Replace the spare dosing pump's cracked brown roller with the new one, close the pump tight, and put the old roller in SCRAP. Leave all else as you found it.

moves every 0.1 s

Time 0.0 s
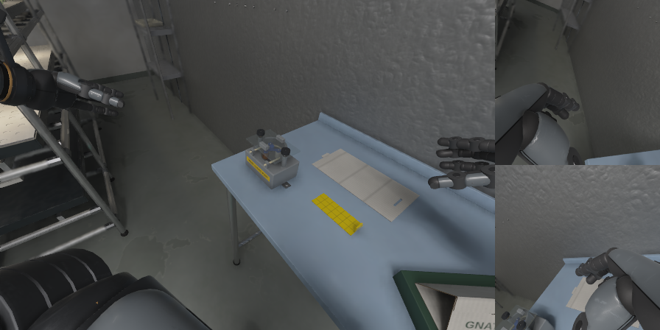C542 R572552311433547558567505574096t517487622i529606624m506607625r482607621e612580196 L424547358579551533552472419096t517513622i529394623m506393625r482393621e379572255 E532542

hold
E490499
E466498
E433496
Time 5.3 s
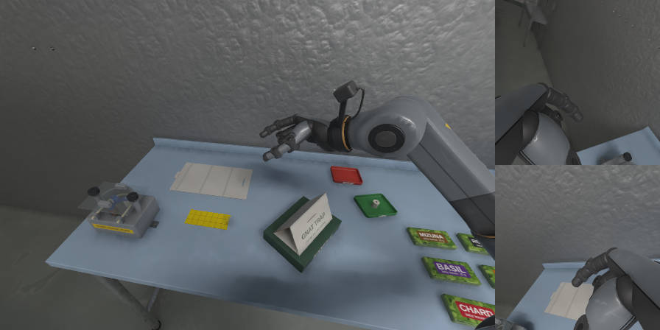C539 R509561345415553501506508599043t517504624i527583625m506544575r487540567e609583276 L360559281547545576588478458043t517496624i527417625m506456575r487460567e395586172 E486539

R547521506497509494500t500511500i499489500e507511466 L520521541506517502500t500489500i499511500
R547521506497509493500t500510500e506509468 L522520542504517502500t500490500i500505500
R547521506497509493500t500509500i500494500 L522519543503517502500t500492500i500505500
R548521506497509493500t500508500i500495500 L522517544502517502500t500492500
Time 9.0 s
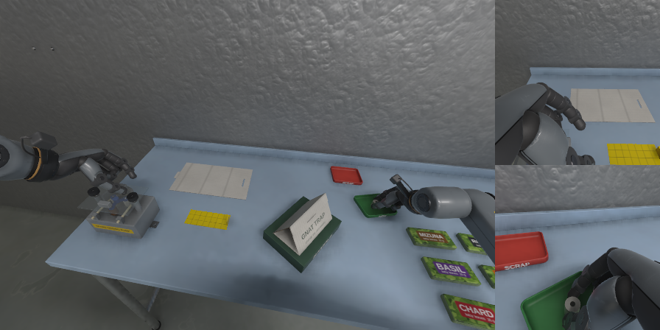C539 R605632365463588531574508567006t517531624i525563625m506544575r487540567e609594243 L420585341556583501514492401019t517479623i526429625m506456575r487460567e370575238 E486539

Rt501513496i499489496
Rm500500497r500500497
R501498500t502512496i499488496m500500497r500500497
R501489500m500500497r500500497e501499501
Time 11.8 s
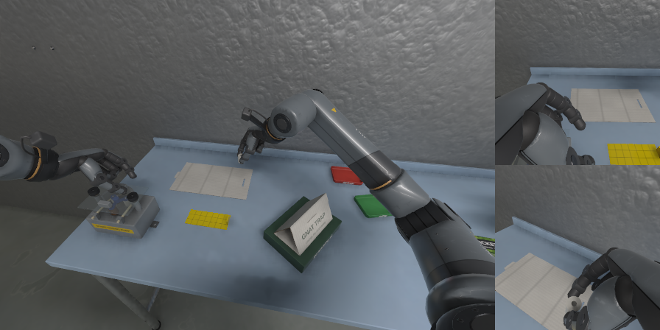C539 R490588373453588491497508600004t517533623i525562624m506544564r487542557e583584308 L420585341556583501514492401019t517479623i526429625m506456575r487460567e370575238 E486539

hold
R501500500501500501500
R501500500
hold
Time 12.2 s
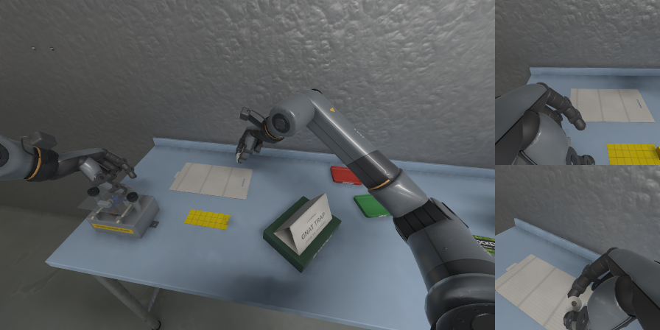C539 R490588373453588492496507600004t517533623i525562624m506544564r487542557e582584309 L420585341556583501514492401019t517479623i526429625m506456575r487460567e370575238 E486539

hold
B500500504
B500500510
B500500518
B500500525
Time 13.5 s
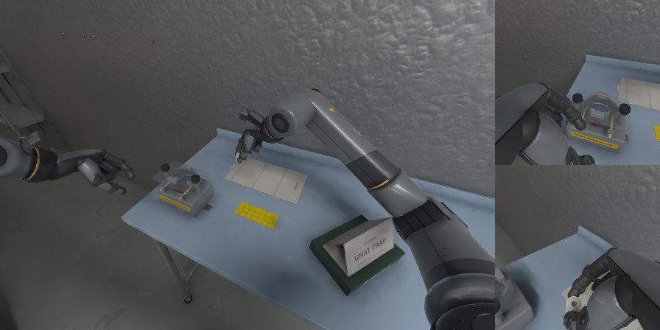C539 R490588373453588492496507600004t517533623i525562624m506544564r487542557e579584311 L420585341556583501514492401019t517479623i526429625m506456575r487460567e369575234 E486539

B500500573
B500500576
B500500579
B500500581
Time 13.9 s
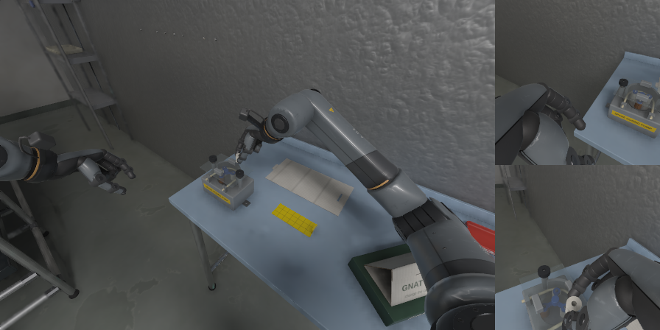C539 R490588373453588492496507600004t517533623i525562624m506544564r487542557e582584309 L420585341556583502515492401019t517479623i526429625m506456575r487460567e370575237 E486539

B500500583
L500499499 B500500585
B500500585
B500500584
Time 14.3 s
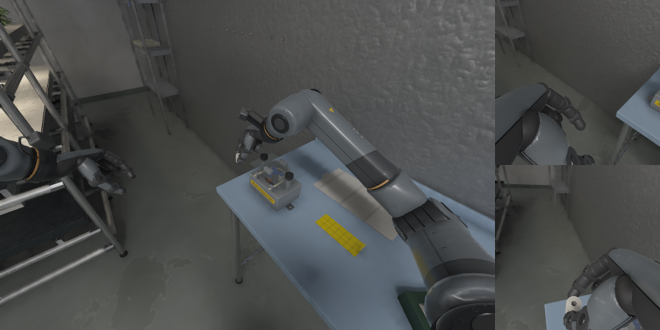C539 R490588373453588492496507600004t517533623i525562624m506544564r487542557e579584311 L420585341556583502515492401019t517479623i526429625m506456575r487460567e369575233 E486539

B500500583
B500500582
B500500579
B500500577
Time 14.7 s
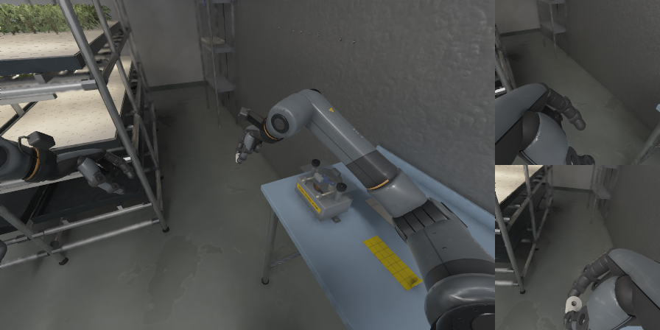C539 R490588373453588492496507600004t517533623i525562624m506544564r487542557e582584309 L420585341556583502515492401019t517479623i526429625m506456575r487460567e370575237 E486539

B500500574
B500500571
B500500566
B500500561
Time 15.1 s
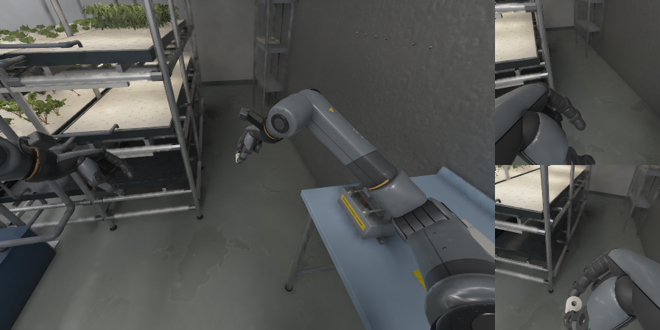C539 R490588373453588492496507600004t517533623i525562624m506544564r487542557e582584309 L420585341557582502515492401019t517479623i526429625m506456575r487460567e370575237 E486539

L501500500 B500500556
B500500550
B500500544
R501500500 B500500538
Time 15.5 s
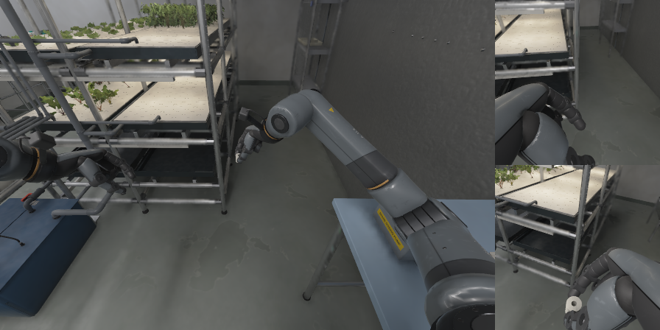C539 R490588373453588492496507600004t517533623i525562624m506544564r487542557e581584310 L420585341557582502515492401019t517479623i526429625m506456575r487460567e370575235 E486539

B500500532
B500500525
R502499500 L501500501 B500500519
B500500512
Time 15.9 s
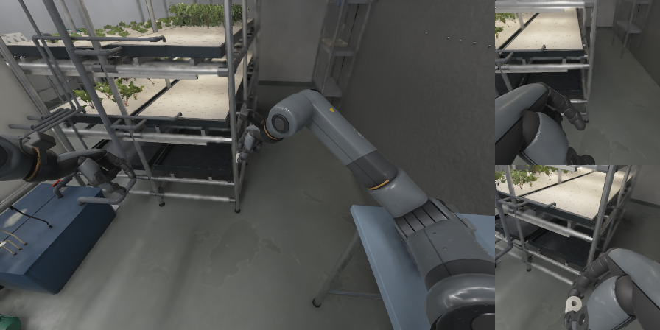C539 R490588373453588492496507600004t517533623i525562624m506544564r487542557e582584309 L420585341557582502515492401019t517479623i526429625m506456575r487460567e370575237 E486539

L502500500500501500500
B504500498
B511500491
L500500502 B520500484
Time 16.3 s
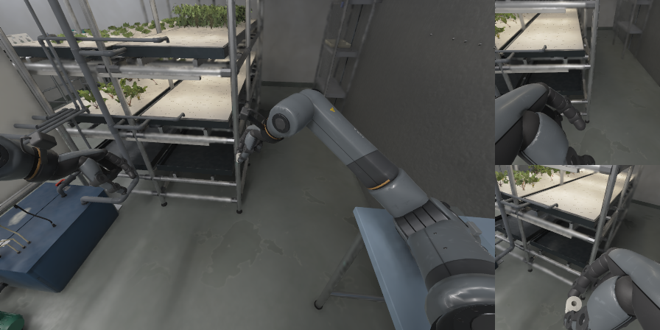C538 R490587373453588492496507600004t517533623i525562624m506544564r487542557e582584310 L420585341557582502514492401019t517479623i526429625m506456575r487460567e370575240 E486539

B528499477
R501503504499500500500 B536499472
B544499468
B550498465
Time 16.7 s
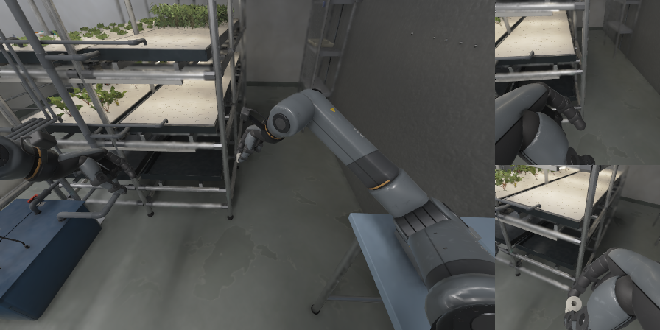C539 R490588373453588492496508600004t517533623i525562624m506544564r487542557e583584311 L420585341557582502514492401019t517479623i526429625m506456575r487460567e369575242 E486539

B555498459
L501501502 B560498456
B564497455
R501500501 B566497451
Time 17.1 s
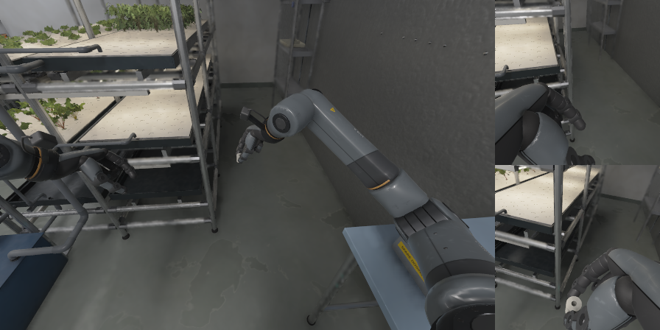C539 R490588373453588492496508600004t517533623i525562624m506544564r487542557e582584309 L421585341557582502514492401019t517479623i526429625m506456575r487460567e370575238 E486539

B566497451
B567497453
B567497452
B564497454
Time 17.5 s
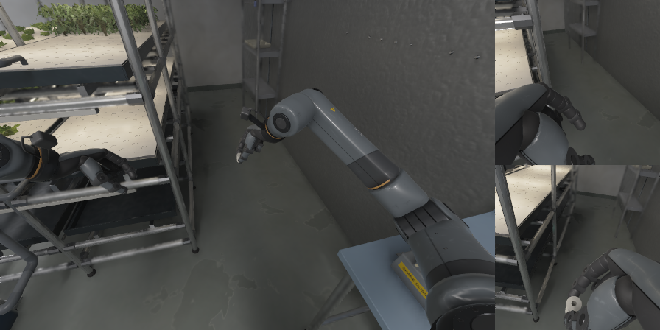C539 R490588373453588491496508600004t517533623i525562624m506544564r487542557e583584311 L421585341557582501514492401019t517479623i526429625m506456575r487460567e369575244 E486539

B561497456
B557497459
R501499498 B552498463
B546498468
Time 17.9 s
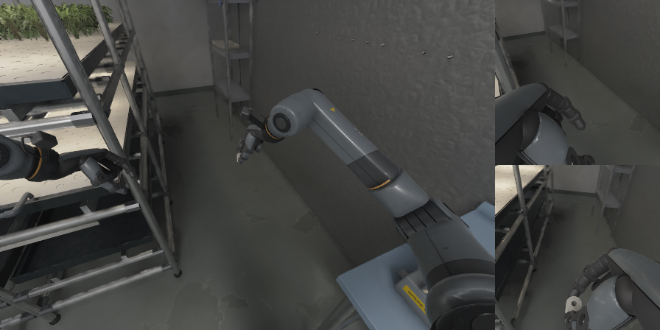C539 R490588373453588491496508600004t517533623i525562624m506544564r487542557e583584310 L421585341557582501514492401019t517479623i526429625m506456575r487460567e370575242 E486539

B539499473
B532499478
Rt504512496m500501499r500501499 L500498497 B524499484
R499498498 L499498497 B516499489
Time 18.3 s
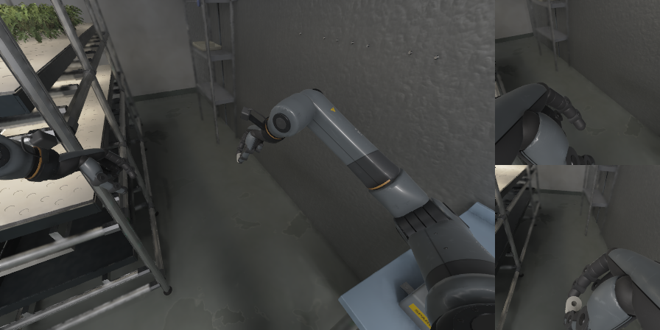C539 R490588373453588491496508600004t517533623i525562624m506544564r487542557e583584308 L421585341557582501514492401019t517479623i526429625m506456575r487460567e370575239 E486539

B507499495
B501499496
R500499497 B497499489
B496500479
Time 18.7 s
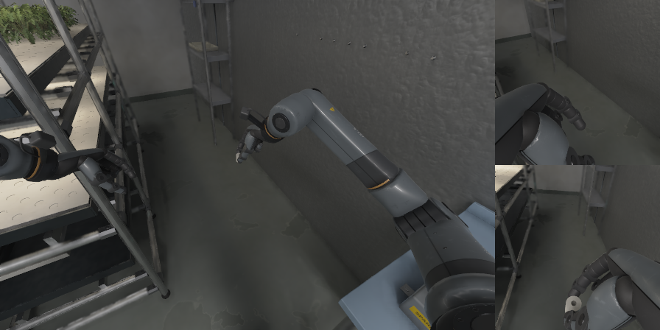C539 R490588373453588491496508600005t518532623i525562624m506545563r486543556e583584308 L420585341557582501514492401019t517479623i526429625m506456575r487460567e370575238 E486539

R502500500 L502500501 B495500469
B495500462
R502500501 L502500501 B494500456
B492500450
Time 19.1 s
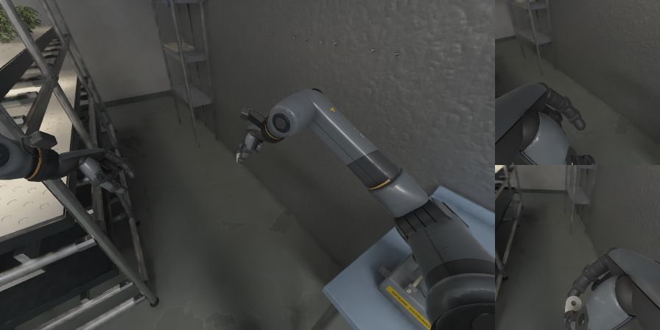C539 R490588373453588491496508600005t518532623i525562624m506545563r486543556e584584307 L420585341557582501514492401019t517479623i526429625m506456575r487460567e370575239 E486539

B490500443
R501499498 B490500437
R502500499 B489500430
B488500426
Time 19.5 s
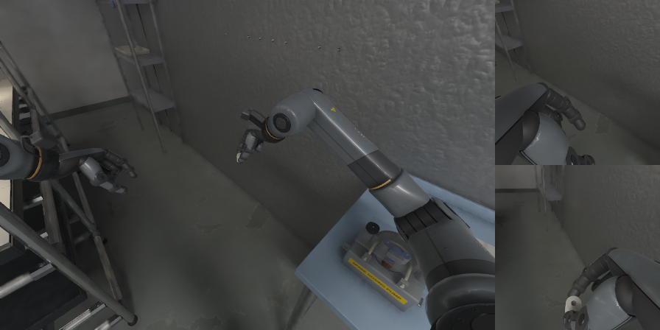C539 R491588373453588491496508600005t518532623i525562624m506545563r486543556e583584309 L420585341557582501514492401019t517479623i526429625m506456575r487460567e370575238 E486539

L501500500 B487501421
B487501418
B487501416
B487501416
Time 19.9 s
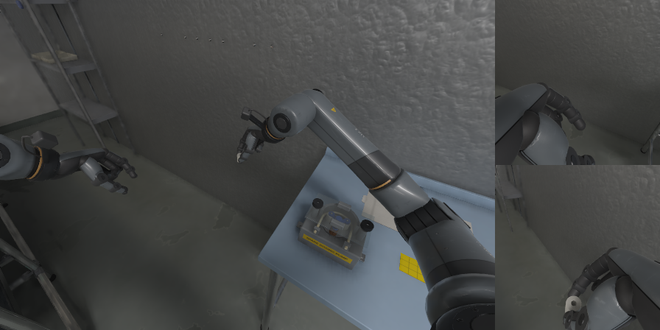C539 R491588373453588491496508600005t518532623i525562624m506545563r486543556e583584308 L421585341557582501514492401019t517479623i526429625m506456575r487460567e370575238 E486539

L500500500 B486501415
B486501415
B486501416
B487501418
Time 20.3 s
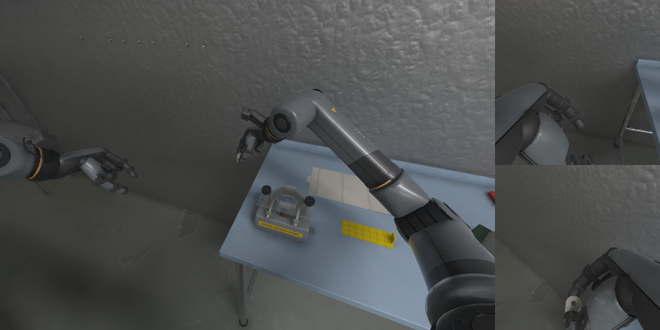C539 R491588373453588491496508600005t518532623i525562624m506545563r486543556e585584305 L421585341557582501514492401019t517479623i526429625m506456575r487460567e371575241 E486539

B487501421
Rt502512496 B488501425
B489501431
B489501436
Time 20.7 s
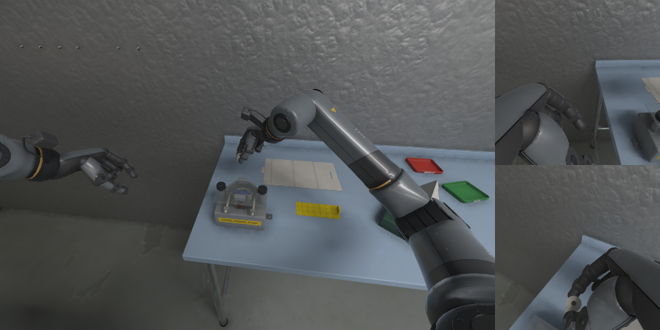C539 R491588373453588491496508600005t517533623i525562624m506545563r486543556e582584308 L421585341556583501514492401019t517479623i526429625m506456575r487460567e370575238 E486539

B490500443
B491500449
B493500456
R499500500 L498500500 B494500464
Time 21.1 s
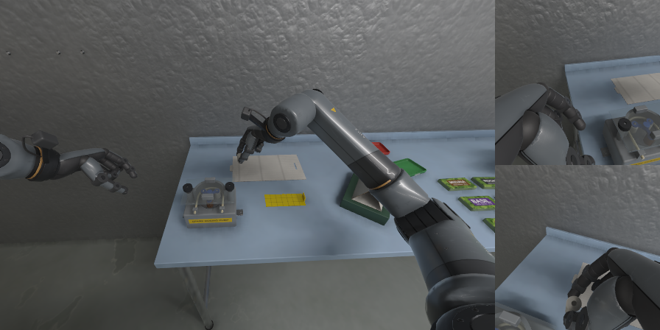C539 R491588373453588491496508600004t517533623i525562624m506545563r486543556e582584309 L421585341556583501514492401019t517479623i526429625m506456575r487460567e370575238 E486539

R498500500 B495500472
B497500481
L499500499 B498500489
R499500500
